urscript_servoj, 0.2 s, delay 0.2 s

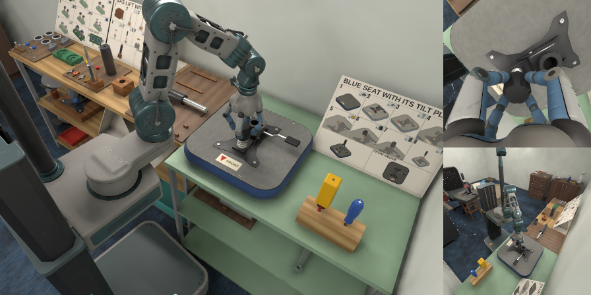R joints 0 25 7 126 0 47 43, 499 -125 161, 0 0 -100, 38 -92 0, 49, tips 0 -34 157, 34 0 157, 0 34 158, -34 0 157. Torso joints 585. Base. Camera -169 -617 921, 52 46 -72, 68 -73 2
servoj([-0.0026, 0.4312, 0.1247, 2.1989, 0.0041, 0.8218, 0.7466])
rq_move(177)
set_thumb([0.000, -0.034, 0.157])
set_index([0.034, 0.000, 0.157])
set_middle([0.000, 0.034, 0.158])
set_ring([-0.034, 0.000, 0.157])
set_torso([0.585])
set_base([0.000, 0.000, 0.0000])

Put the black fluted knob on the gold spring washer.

servoj([-0.1228, 0.6090, 0.1587, 2.1576, -0.0005, 0.8274, 1.5738])
rq_move(200)
set_thumb([0.000, -0.020, 0.152])
set_index([0.012, 0.000, 0.148])
set_middle([0.000, 0.010, 0.148])
set_ring([-0.011, 0.000, 0.148])
set_base([0.000, 0.000, 0.0001])
